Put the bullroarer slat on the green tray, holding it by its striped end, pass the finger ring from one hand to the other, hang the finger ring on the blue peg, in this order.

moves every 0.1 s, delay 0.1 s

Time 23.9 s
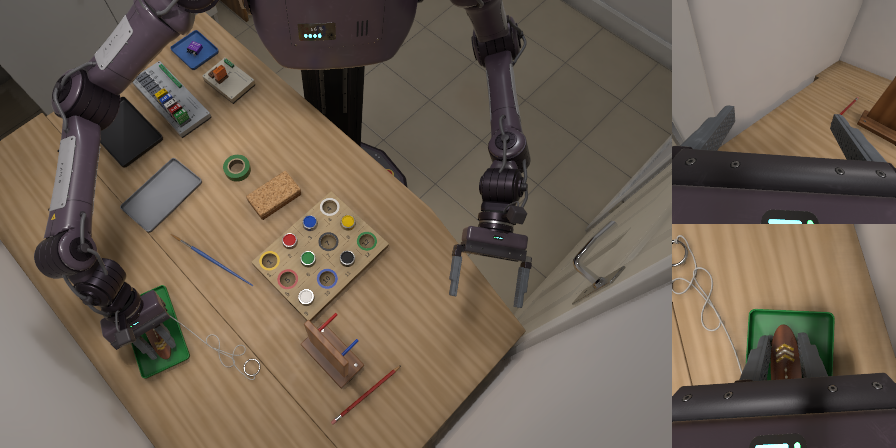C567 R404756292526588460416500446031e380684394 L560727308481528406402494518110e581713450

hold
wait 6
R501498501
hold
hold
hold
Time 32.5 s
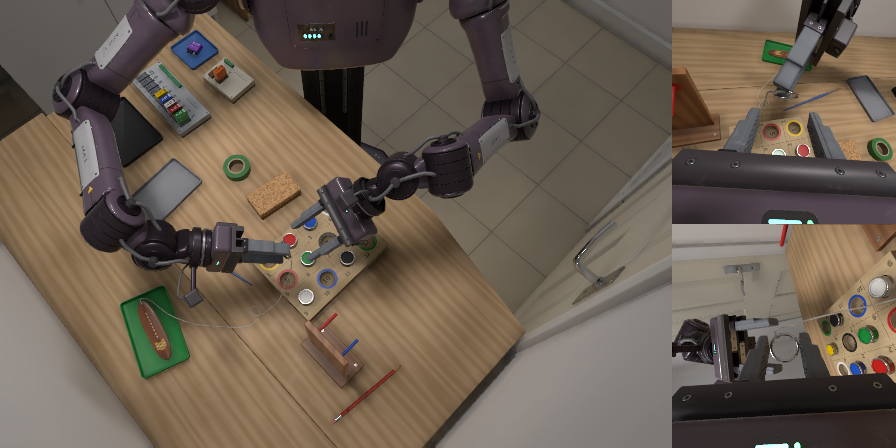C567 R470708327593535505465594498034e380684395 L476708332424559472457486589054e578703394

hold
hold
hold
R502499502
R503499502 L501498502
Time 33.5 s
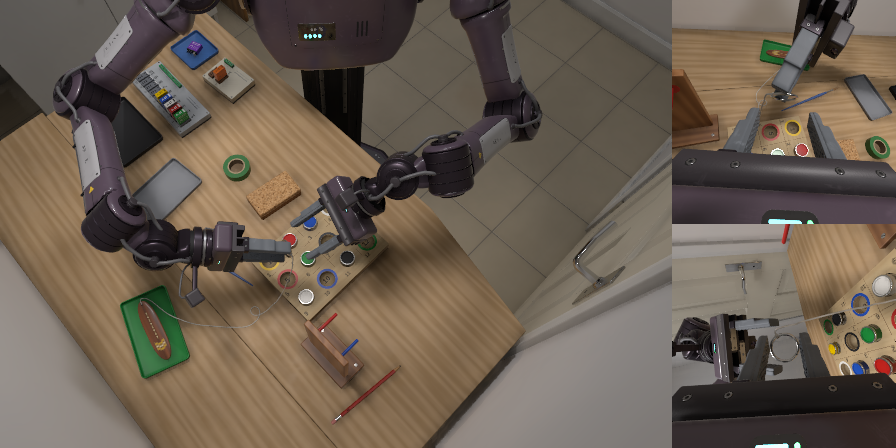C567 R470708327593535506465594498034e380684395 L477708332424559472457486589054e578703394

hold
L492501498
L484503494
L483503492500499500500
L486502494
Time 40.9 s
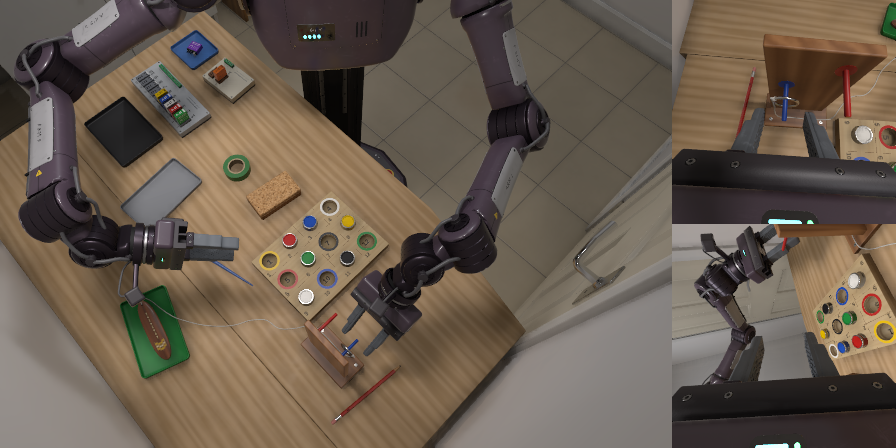C567 R449700326593535505465594498046e371670398 L504726294453576455431501573057e579694384

L527482526
L521486521
L514491514501500500500
L508496507
hold
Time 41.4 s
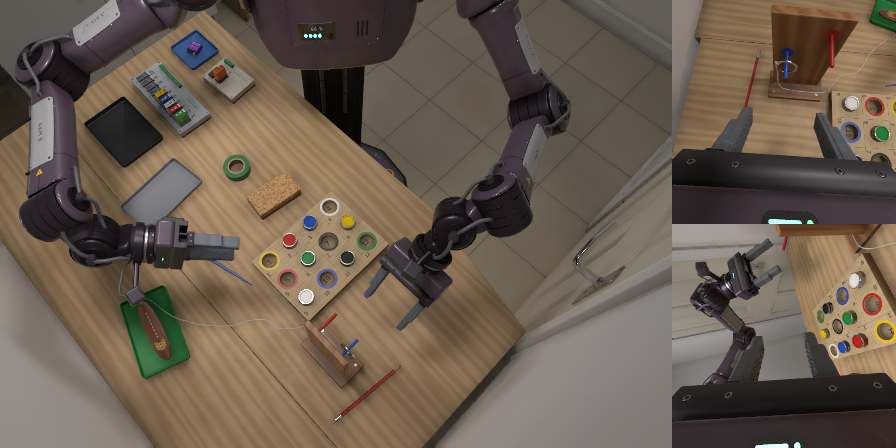C567 R449700326593535505465594498046e371670398 L514720303454577456431500572070e587694390

hold
hold
hold
hold
hold
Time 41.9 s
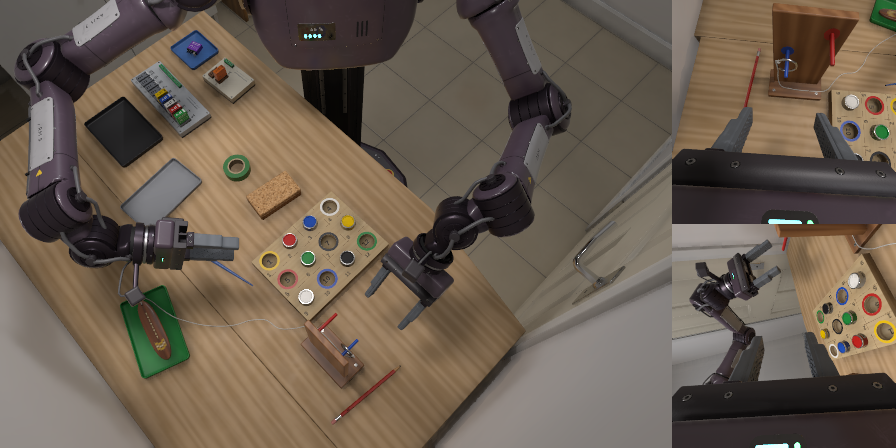C567 R449700326593535505465594498046e371670398 L514720303454577456431500573070e587694390

hold
hold
hold
hold
hold
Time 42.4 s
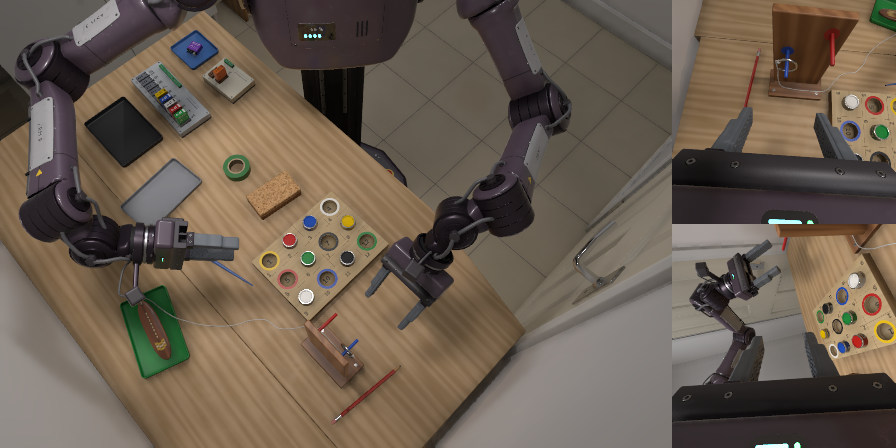C567 R449700326593535505465594498046e371670398 L514720303454577456431500573070e587694390

done
